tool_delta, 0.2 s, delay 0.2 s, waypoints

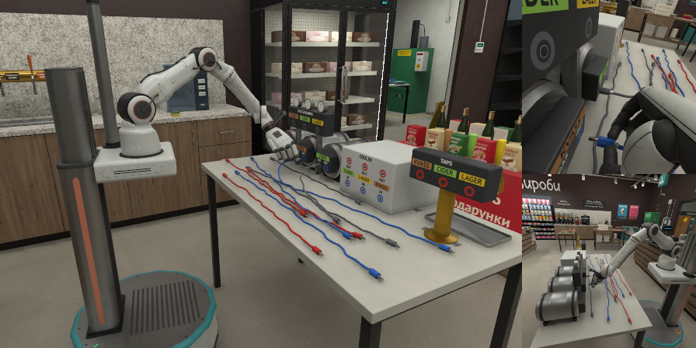R 161 501 1694, 39 91 15, 35 0 -94, 0, tips 22 55 153, 26 86 155, 9 64 89, -15 60 80, -31 59 72. Base. Camera 1362, 0 32 95, 100 1 0

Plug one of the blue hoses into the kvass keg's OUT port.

R511498503501501499500t507525485i505475485m500500500r501500501l501500500
